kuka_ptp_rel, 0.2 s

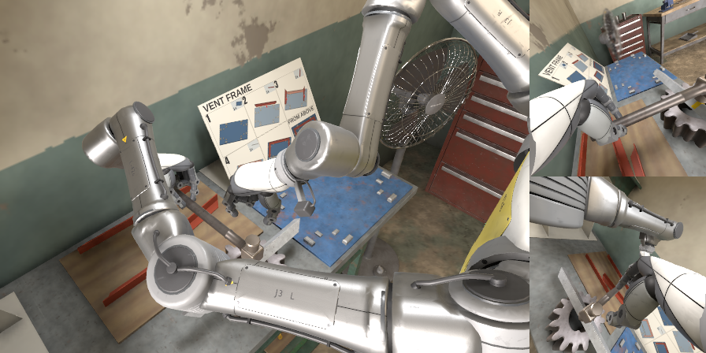R joints 131 20 -110 122 63 -57 120, 497 168 275, 10 -7 -99, 93 35 7, 31, tips 13 18 134, 16 84 136, 6 47 80, -11 43 71. L joints 68 34 -40 60 102 -96 -52, 704 153 176, -26 2 -97, 6 100 0, 6, tips 16 -35 134, 17 -65 135, 7 -48 67, -11 -47 60. Torso joints 781. Base. Camera 177 543 834, 44 -58 -68, -79 -61 0

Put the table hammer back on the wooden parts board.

R: PTP_REL {A1 -2.01, A2 -3.72, A3 0.78, A4 -3.01, A5 7.51, A6 -4.23, A7 12.05}
R: GRIP(31.3)
L: PTP_REL {A1 -0.02, A2 0.03, A3 0.01, A4 0.10, A5 0.01, A6 0.01, A7 0.07}
L: GRIP(0.0)
